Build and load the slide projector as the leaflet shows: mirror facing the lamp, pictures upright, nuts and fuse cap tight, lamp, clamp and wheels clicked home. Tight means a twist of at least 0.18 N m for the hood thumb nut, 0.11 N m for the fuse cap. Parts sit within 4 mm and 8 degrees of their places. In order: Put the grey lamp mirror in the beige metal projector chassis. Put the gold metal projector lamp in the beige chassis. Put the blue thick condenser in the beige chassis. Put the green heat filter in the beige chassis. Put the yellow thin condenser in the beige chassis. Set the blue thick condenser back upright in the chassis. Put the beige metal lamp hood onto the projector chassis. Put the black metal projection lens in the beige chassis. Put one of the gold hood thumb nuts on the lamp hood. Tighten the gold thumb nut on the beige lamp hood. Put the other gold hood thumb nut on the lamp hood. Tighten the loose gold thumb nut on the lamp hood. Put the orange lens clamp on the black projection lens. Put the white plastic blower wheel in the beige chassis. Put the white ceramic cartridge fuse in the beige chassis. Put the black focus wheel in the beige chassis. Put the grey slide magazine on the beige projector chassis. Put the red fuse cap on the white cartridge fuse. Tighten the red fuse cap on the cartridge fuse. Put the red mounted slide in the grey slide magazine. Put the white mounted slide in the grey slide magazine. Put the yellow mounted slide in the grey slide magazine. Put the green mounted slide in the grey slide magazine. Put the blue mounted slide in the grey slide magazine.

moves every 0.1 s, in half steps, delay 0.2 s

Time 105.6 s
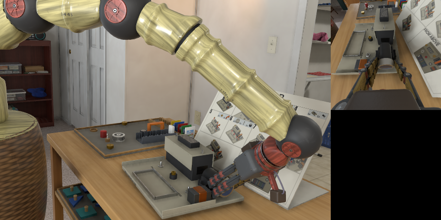C514 R542594437470570564590500543058e476491421

R496482501
R498458500
R498438500
R496432499
R487432505498500500478
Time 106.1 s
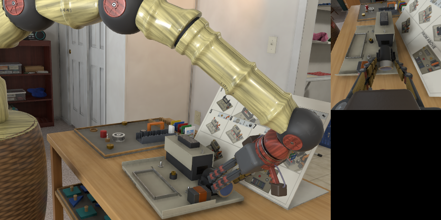C514 R542586437470571564591500542057e475486422

R471426517494500499500
R449436535491500496500
R423464549488498495500
R407488557486498495500
R404502562484498494500
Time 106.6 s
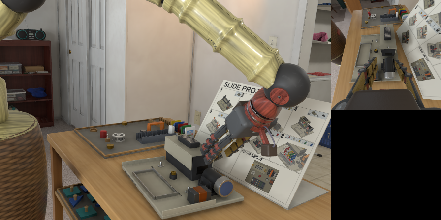C514 R532572444472575560591500542057e465463428

R400510565480498492500
R397514568477500491500
R399512569479500491500
R402510573479498491500
R406510578477498491500
